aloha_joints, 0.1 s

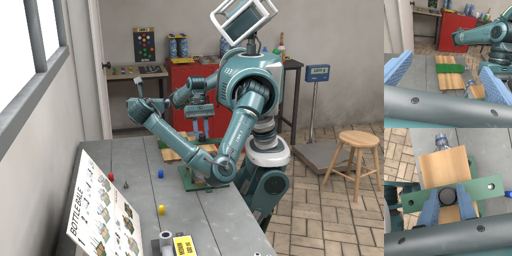R joints 61 0 -71 121 -113 91 8, 226 141 179, -10 46 -88, 98 21 0, 27. L joints 30 46 2 104 -51 88 -50, 407 216 343, -1 -99 -16, -100 2 -4, 110. Torso joints 441. Base. Camera 235 1473 728, 2 -93 -36, -100 -1 -2
[0.526, 0.800, 0.036, 1.814, -0.895, 1.535, -0.881, 1.00, 1.067, -0.003, -1.247, 2.104, -1.965, 1.594, 0.139, 0.25, 0.441, 0.000, 0.000, 0.000]

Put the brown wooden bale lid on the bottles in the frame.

[0.525, 0.800, 0.036, 1.815, -0.895, 1.535, -0.881, 1.00, 1.048, 0.012, -1.269, 2.104, -1.988, 1.573, 0.125, 0.00, 0.441, 0.000, 0.000, 0.000]
